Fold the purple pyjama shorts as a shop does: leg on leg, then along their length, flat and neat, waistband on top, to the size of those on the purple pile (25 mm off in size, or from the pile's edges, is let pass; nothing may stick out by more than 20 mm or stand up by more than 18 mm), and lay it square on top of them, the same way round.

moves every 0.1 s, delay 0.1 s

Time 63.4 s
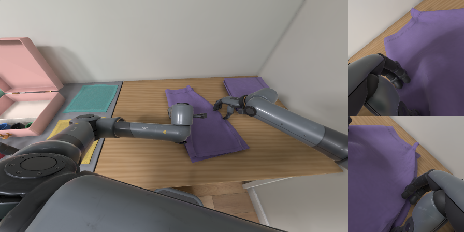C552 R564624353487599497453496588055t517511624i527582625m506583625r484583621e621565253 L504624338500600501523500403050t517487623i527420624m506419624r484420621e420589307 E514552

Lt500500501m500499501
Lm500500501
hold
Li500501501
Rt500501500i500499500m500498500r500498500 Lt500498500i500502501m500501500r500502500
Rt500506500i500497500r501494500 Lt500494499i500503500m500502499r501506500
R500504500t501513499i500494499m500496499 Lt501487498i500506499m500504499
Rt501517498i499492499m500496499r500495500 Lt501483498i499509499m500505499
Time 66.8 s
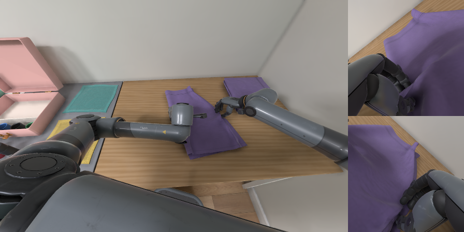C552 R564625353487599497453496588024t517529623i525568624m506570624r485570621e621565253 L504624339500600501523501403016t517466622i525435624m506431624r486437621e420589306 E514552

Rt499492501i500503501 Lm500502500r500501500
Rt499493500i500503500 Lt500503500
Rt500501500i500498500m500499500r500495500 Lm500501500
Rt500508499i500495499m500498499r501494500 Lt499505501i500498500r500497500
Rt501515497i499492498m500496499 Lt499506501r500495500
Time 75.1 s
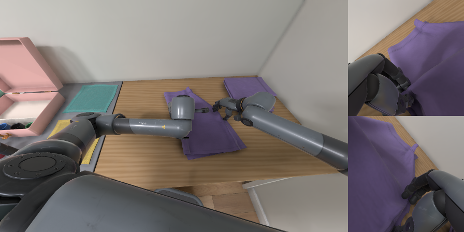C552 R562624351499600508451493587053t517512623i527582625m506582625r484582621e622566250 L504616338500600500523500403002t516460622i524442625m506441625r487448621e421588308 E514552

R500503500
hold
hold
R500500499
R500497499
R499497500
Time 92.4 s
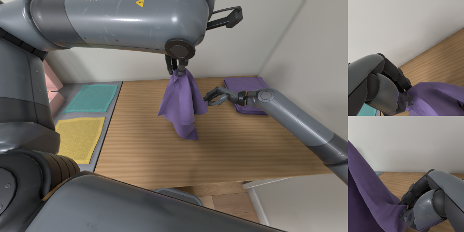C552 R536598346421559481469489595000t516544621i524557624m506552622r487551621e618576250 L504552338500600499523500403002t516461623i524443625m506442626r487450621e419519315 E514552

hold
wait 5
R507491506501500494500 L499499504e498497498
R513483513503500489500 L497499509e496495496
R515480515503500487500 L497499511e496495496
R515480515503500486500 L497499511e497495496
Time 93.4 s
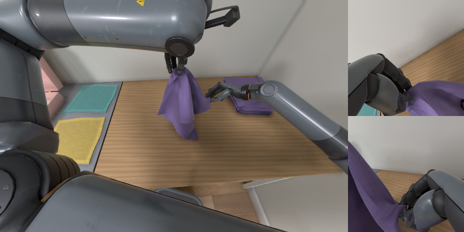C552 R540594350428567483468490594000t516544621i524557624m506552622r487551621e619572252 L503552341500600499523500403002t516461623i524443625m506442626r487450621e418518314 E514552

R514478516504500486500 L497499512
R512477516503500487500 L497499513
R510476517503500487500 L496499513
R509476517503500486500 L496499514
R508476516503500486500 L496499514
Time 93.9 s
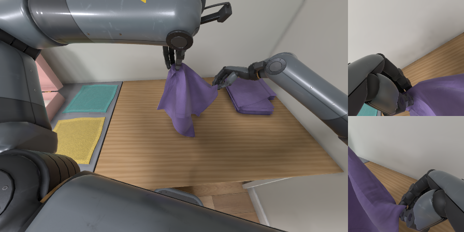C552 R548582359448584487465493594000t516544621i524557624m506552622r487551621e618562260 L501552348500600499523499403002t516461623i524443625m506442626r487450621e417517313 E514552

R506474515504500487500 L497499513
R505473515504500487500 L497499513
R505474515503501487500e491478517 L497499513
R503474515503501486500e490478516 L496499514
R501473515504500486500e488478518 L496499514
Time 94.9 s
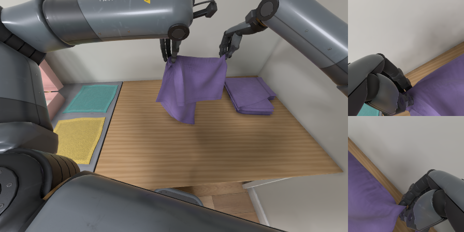C552 R553557376496600499464500593000t517544621i524557624m506552622r487551621e606541279 L498554363500600500523500403002t516461623i524443625m506442626r487450621e416520314 E514552

R502524488498500497500i499488496 L503529489495500499500
R506533479497500499500 L506533479495500499500
R507534474497500499500r500499500 L507534474495500499500i498524488e498508501
R506534472497500499500t502512495e518510478 L506533473494500498500e498508501
R506534472496500500500 L505533473494500498500e499509502
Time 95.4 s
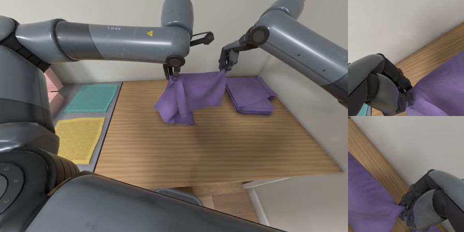C552 R555570367502600495464505593000t516544621i524557625m506552622r487551621e610544275 L500571354502600492523491403002t516461623i524443625m506442626r487450621e414525315 E514552

R506534473496500500500 L506534473494500499500e500509503
R506534473496500499500 L507534474494500499500m500515493
R507534473496500499500 L507535473494500499500
R507534473496500499500 L506534473494500499500
R506535472496500499500 L506535473494500499500t507463480
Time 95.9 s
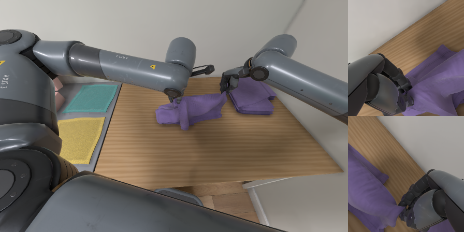C552 R558589352503599489464512593000t516544621i524557625m506552622r487550621e618549263 L504589339504598481523480405001t516461623i524444625m506442626r487450621e415531317 E514552

R506534473496500499500 L506534474494500498500e503521505
R506534473496500500500 L506534474494500498500
R506534473496500500500 L506534473494500499500
R506531475497500499500 L506532475495500499500
R505528479497500499500 L505528479495501499500
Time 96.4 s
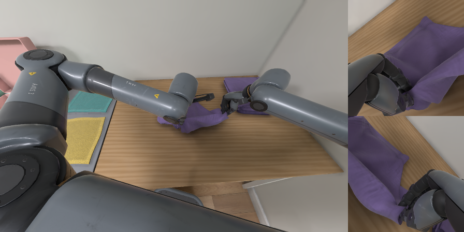C552 R562607337504598482464518592000t516544621i524557625m506552622r487550621e623553251 L507607324507595470522469407001t516461623i524444625m506442626r487450621e418541320 E514552

R502517488 L502517488
L500506497499500499500
L500500500
R500499500
hold
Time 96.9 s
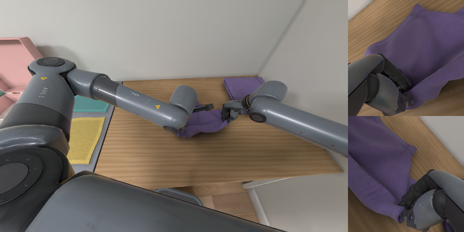C552 R563613332505598480464520591000t516544621i524557625m506552622r487550621e625554247 L508613319508594467521466408001t516461623i524444625m506442626r487451621e419546320 E514552

Rt502510496i499489496m500499500r500501500 Lt506465482i498522490m500513494r500499500
Rt501499499i500499498m500507501r499509501 Lt504482492i499509496m500503497r499491501
Rt501483502i501512500m500513502r498519501 Lt502507499i501490499m500490498r498480501
Rt501475502i502518500m500517501r498522500 Lt501520501i502482500m500484499r498478500
Rt500476502i502518500m500517501 Lt501523501i502480500m500483500
Rt500487501i501509500r499508499 Li501487500m500490500r499491499
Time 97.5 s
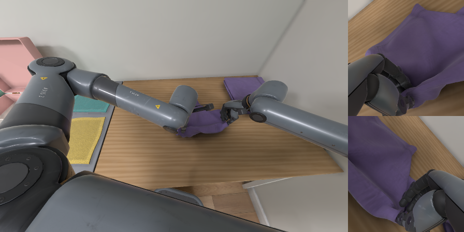C552 R563613332505598480464520591018t517531623i525567625m506564624r486567622e625554247 L508613319508594467521466408015t517467623i525436624m506434624r486433622e419546320 E514552

Rt500496500i500502500 Lt500506500i500496500m500497500
Li500501500r500498500
Lt500499500
Lt500499500
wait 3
R500488500t500499500i500501500m500501500r500501500e500492501 L500488500t500501500i500499500m500499500r500499500
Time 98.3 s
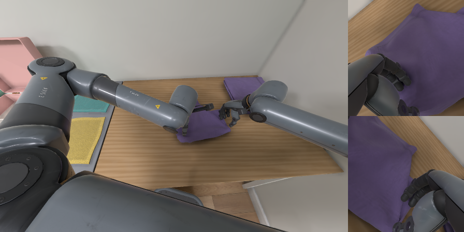C552 R563613332505598480464520591040t517518623i526575625m506575624r485575621e625554247 L508613319508594467521466408040t517482624i526425624m506425624r485424621e419546320 E514552

R500476500t500498500i500502500m500502500r500502500e501486500 L500476500i500498500m500498500r500498500
R500471499e501484500 L500471499
R500473499500499500500e501488499 L499473499500501500500t500501500
R501480501501495501500 L494480505502506500500
R503490501502492501500 L490489511504512499500
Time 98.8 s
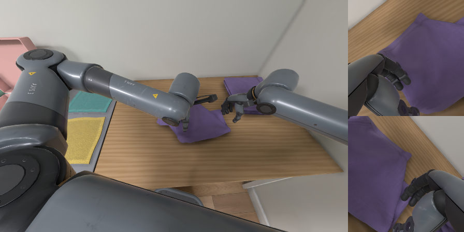C552 R563602332505598480464520591043t517517623i526577625m506577624r485577621e625548247 L508602319508594467521466408043t517483624i526423624m506423624r485423621e418540320 E514552

R504496501502491501500 L488495512504514499500e478514490
R503497501502491501500 L490496510504513499500e483545491
R503497501502491501500 L489497511504513499500e487565488
R503496501502491502500 L487496513505514499500e489570482
R504494501502490502500 L486494514505514499500e491560479
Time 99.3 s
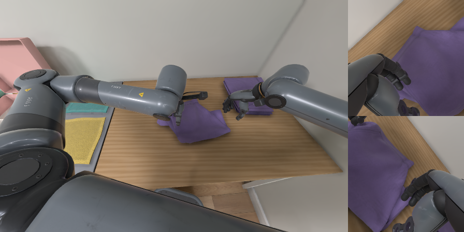C552 R565599333505599485449516584044t517517623i526577625m506577624r485577621e626547245 L503599325503596473498473404043t517483624i526423624m506423624r485423621e409555314 E514552

R504495501502489502500 L485495513505514499500e493546478
R504496501503489502500 L486495513505515499500e492532480
R504496501503490501500 L486495513506515499500e489520481
R504496501502490501500 L486494513506515499500e485508483
R504495501502489501500 L485494513505515499500e482499484
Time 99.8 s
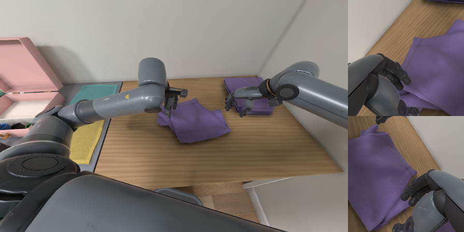C552 R567596334504599491433510573044t517517623i526577625m506577624r485577621e626546243 L495595333499598482471483406043t517483624i526423624m506423624r485423621e404577303 E514552

R504496501503489502500 L486494514505515498500
R504496501503490502500 L486494514505515498500
R505496501502490502500 L486494513505515499500
R504495501502490501500 L486494513505515499500
R504495501502489501500 L486494513505515498500
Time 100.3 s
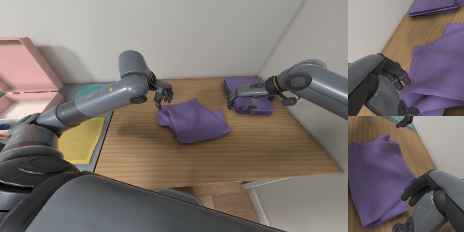C552 R569594334502600496419504559044t517517623i526577625m506577624r485577621e626546243 L487592341498600492445492417043t517483624i526423624m506423624r485423621e395575295 E514552

R504496501502489502500 L486494513505515498500
R503496501502492502500 L489495510505512499500
R502498500501496500500 L495498505
hold
L500500500500500500500
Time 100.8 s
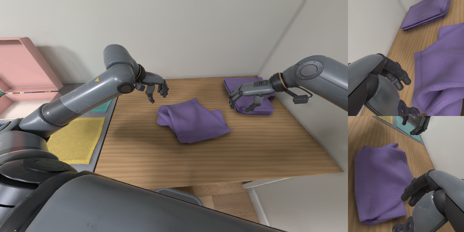C552 R571592335500600500411500545044t517517623i526577625m506577624r485577621e626547244 L481590347500600500427500431043t517483624i526423624m506423624r485423621e390574289 E514552

hold
hold
L516506509499506500500r500501500
R500500500 L531511519499512500500t500499500
L538514524500514500500i500501500m500501500
L538514524501513500500i500500501m500500501
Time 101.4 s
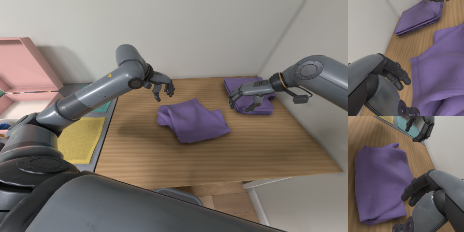C552 R571592335500600500411500545044t517517623i526577625m506577624r485577621e626547244 L489593353500600499420500440043t517483624i526423624m506423624r485423621e395575295 E514552

L537513523501513500500i500501500m500501500
L536512522501514500500r500501500
L536513523500514500500
L537514523500514499500
L538513523501514499500t500495500i500502500m500501500
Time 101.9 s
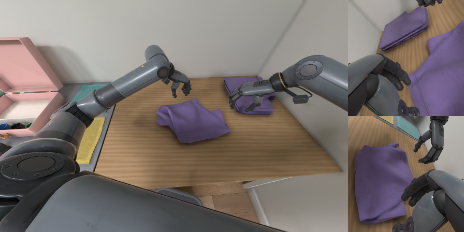C552 R571592335500600500411500545044t517517623i526577625m506577624r485577621e626547244 L509601365499600499407499463041t517482624i526424625m506424625r485424621e413578310 E514552

L535514521501512500500t499500500i500499500m500500501
L527518516501507500500t499500500i500501500m500501500
L519523511501503499500t500501500
L514526508
L512525506
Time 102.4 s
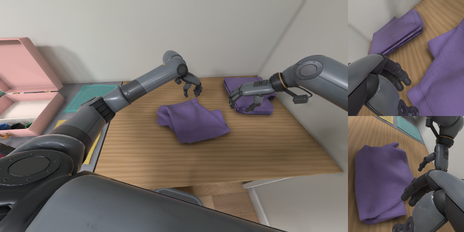C552 R570592335500600500411500545044t517517623i526577625m506577624r485577621e626547244 L524611374500600500403500477039t516481624i526425624m506425625r485424621e431578317 E514552

L507524503i500499500
L502523501
L500518501
L499513500
L500506500
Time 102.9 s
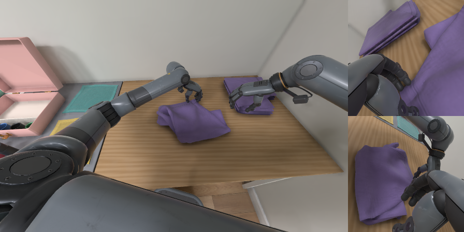C552 R571592335500600500411500545044t517517623i526577625m506577624r485577621e626547244 L527622375500600500403500477040t517481624i526425625m506425625r485424621e435582316 E514552

L500502500
hold
hold
L499502500500500499500
L498504500500500498500
L499505500
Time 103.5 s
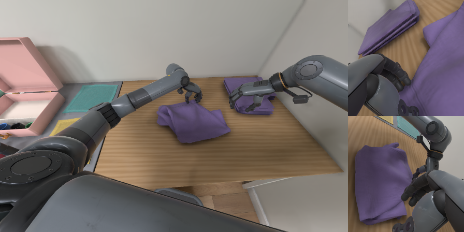C552 R571592335500600500411500545044t517517623i526577625m506577624r485577621e626547244 L527624375501600500403501477040t517481624i526425625m506425625r485424621e434583315 E514552

L500506500
Lt500501500
hold
Li500501500
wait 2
L498505499t500499500m500501500r500501500
Lt500495500i500502500r501506500
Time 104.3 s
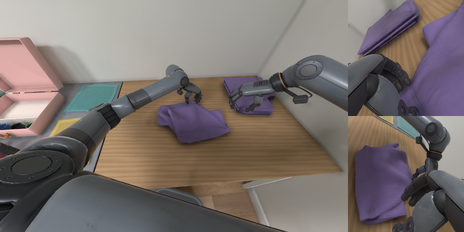C552 R571592335500600500411500545044t517517623i526577625m506577624r485577621e626547244 L527625375502600501403502477040t517482623i526425624m506425624r485424621e434584315 E514552

L497505499t501482497i499510499m500505499
L497505499t503470491i499517496m500509497
L498504500t504463486i498521494m500512497r500504500
L498503500i499517495m500511498r500505500
Lt502487495i499511497r501506500
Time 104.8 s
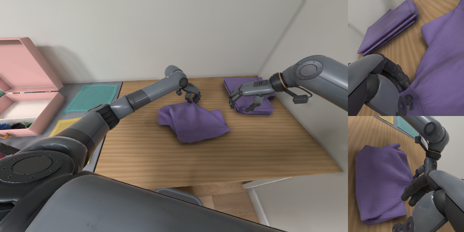C552 R571592335500600500411500545044t517517623i526577625m506577624r485577621e626547244 L526625375502600500403502477004t518457617i525438622m506434622r485431621e433584314 E514552

L497502499t502490497i499511497m500506499r501506500
Lt501492498i499510498r500505500
L497503500t501494499m500505500r500504500
L496503499t501495499i499510498r500503500
Lt501493498i499511497m500506499r500503500
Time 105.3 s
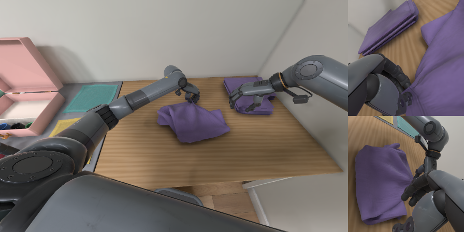C552 R571592335500600500411500545044t517517623i526577625m506577624r485577621e626547244 L525625375503600501403503477001t518456619i525438624m506437623r486439621e432585314 E514552

L496504499t501493498r500503500
Lt501489496i499513496m500507498r500503500
L496504499t503479489i498519492m500510496
L495504499t504476487i498521491m500511496
Li498522491m500511496r500501500
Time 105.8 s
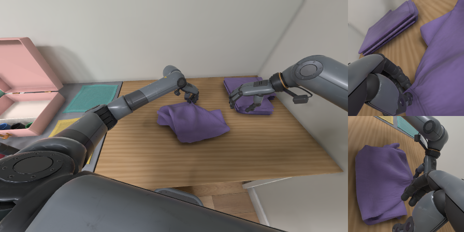C552 R571592335500600500411500545044t517517623i526577625m506577624r485577621e626547244 L524625374503600501403503477000t518456620i525439624m506439624r487443621e431585314 E514552

Lt504476487r500501500
Lt504475486m500512495r500502500
Li498523490
Lt504474486m500512495
hold
L498502500r500501500
L498493500499500502500i498524490m500513495
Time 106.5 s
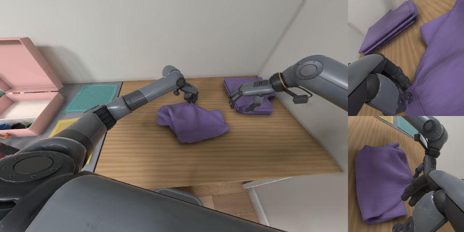C552 R571592335500600500411500545044t517517623i526577625m506577624r485577621e626547244 L523625374503600501403503477000t518455620i525439625m506440624r487446621e431585314 E514552

L498481499
L497475498500500502500t504474485r500501500
L495475498t504473484i498525489m500513494
L494476498r500501500
L493477498
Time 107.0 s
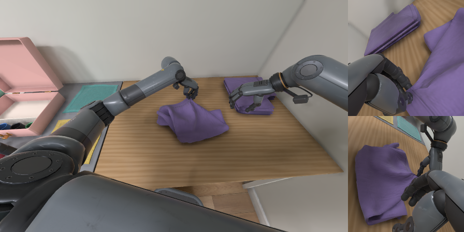C552 R571592335500600500411500545044t517517623i526577625m506577624r485577621e626547244 L521614374500600500403500477000t518456620i525439625m506441625r487447621e429581315 E514552

L493477499
L492476498t504472484
L489474497
L485472497
L484471497r500501500
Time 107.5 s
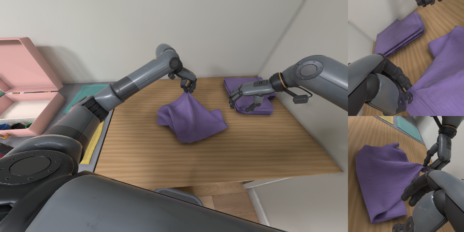C552 R571592335500600500411500545044t517517623i526577625m506577624r485577621e626547244 L516601372500600500403500477000t518456620i525440625m506441625r487447621e425577316 E514552

L483471497
L483472497
L483472497
L483471497
L483471497
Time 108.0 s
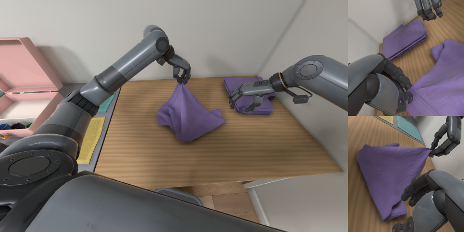C552 R571592335500600500411500545044t517517623i526577625m506577624r485577621e626547244 L507586371500600500403500477000t518456620i525440625m506441625r487448621e419571316 E514552

L483474498
L482478500
L481479500
L481479500e490488498
L481479500e490487498
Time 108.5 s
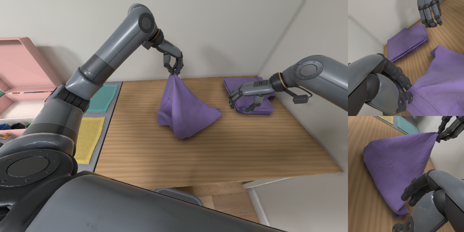C552 R571592335500600500411500545044t517517623i526577625m506577624r485577621e626547244 L497573371500600500403500477000t518456620i525440625m506441625r487448621e414566315 E514552

L481479500
L481479500
L482480500
L482479500
L481479500
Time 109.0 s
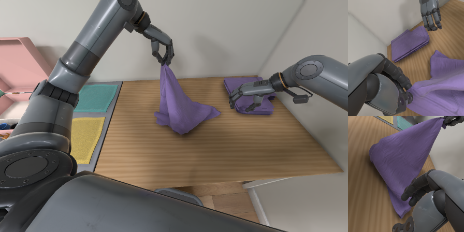C552 R571592335500600500411500545044t517517623i526577625m506577624r485577621e626547244 L487561371500600500403500477000t518456620i525440625m506441625r487448621e410560314 E514552

L482478500
L484477500
L485477500
L485476500
L484477500
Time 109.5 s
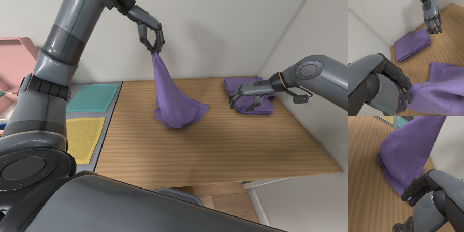C552 R571592335500600500411500545044t517517623i526577625m506577624r485577621e626547244 L477549371499600500403500477000t518456620i525440625m506441625r487448621e408554313 E514552

L485478499
L491486499
L497495500m500513494
hold
hold
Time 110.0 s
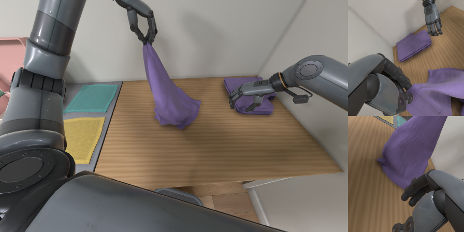C552 R571592335500600500411500545044t517517623i526577625m506577624r485577621e626547244 L472542371499600500403499477000t518456620i525439625m506441625r487448621e407550314 E514552

L500500499500500499500
L500499499
hold
hold
hold
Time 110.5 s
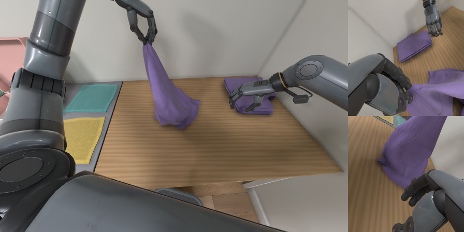C552 R571592335500600500411500545044t517517623i526577625m506577624r485577621e626547244 L472542371500600500403500477000t518456620i525439625m506441625r487448621e407550313 E514552

hold
hold
hold
hold
hold
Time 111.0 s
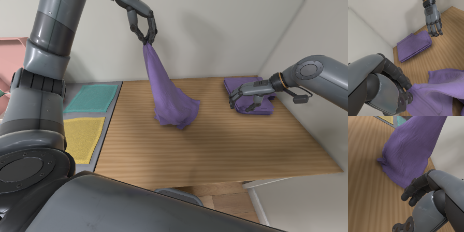C552 R571592335500600500411500545044t517517623i526577625m506577624r485577621e626547244 L472542371500600500403500477000t518456620i525439625m506441625r487448621e407550313 E514552

hold
hold
hold
L505487498
L511475497
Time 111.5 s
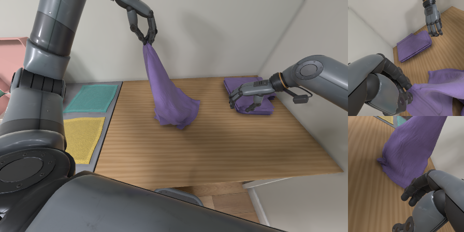C552 R571592335500600500411500545044t517517623i526577625m506577624r485577621e626547244 L473542371500600500403500477000t518456620i525440625m506441625r487448621e407550313 E514552

L513471496
L513471496
L515470497e515479507
L516470498e512472504
L517471497e514473504
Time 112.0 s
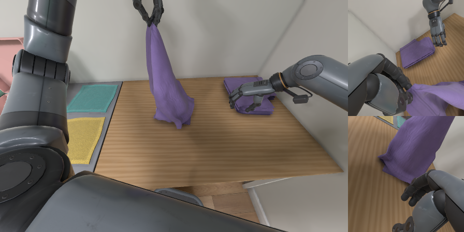C552 R571592335500600500411500545044t517517623i526577625m506577624r485577621e626547244 L480526369500600500403500477000t518456620i525440625m506441625r487448621e415541318 E514552

L516473497e517479505
L510483498e511489503
hold
L499499500
L499500500
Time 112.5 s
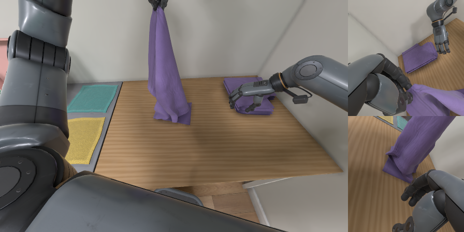C552 R571592335500600500411500545044t517517623i526577625m506577624r485577621e626547244 L486517369500600500403500477000t518456620i525440625m506441625r487448621e420532320 E514552

hold
hold
hold
hold
hold
